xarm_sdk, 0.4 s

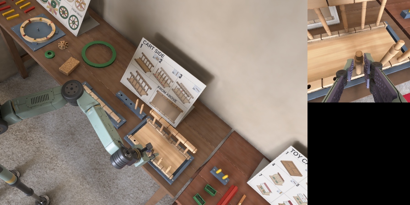R 567 -624 65, 64 -31 -70, -43 -91 1, 22. Base. Camera 128 -698 1213, 50 17 -85, 56 -81 17
arm.set_servo_cartesian([567.4, -624.0, 65.2, 179.5, -45.2, -24.8])
arm.set_gripper_position(155)
base.move(0.0, 0.0, 0.0)

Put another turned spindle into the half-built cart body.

arm.set_servo_cartesian([563.1, -621.5, 65.2, 179.6, -45.2, -24.9])
arm.set_gripper_position(163)
base.move(0.0, -0.1, 0.0)
